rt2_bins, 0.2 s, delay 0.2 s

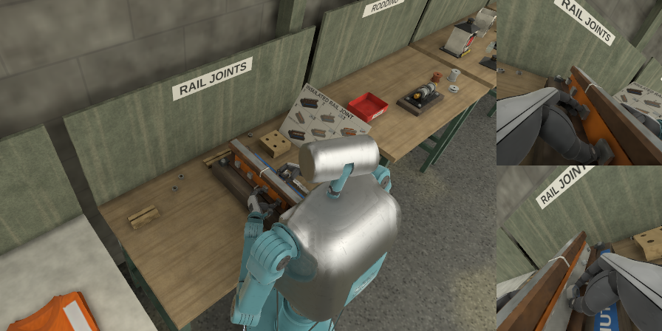R 403 -162 115, 3 94 -34, 100 -5 -4, 8, tips 10 30 124, 15 62 125, 7 44 71. L 360 -59 113, 4 -94 -34, -100 -5 0, 71, tips 15 -3 124, 24 -90 125, 6 -90 125. Base. Camera -238 678 1329, 48 -48 -74, -64 -77 8

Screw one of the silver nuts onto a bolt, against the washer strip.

0 129 128 128 128 140 128 255 128 128 128 128 128 128 128 128 127 128 128 128 128 128 128 67 128 128 128 128 128 128 128 128 128 128 128 128
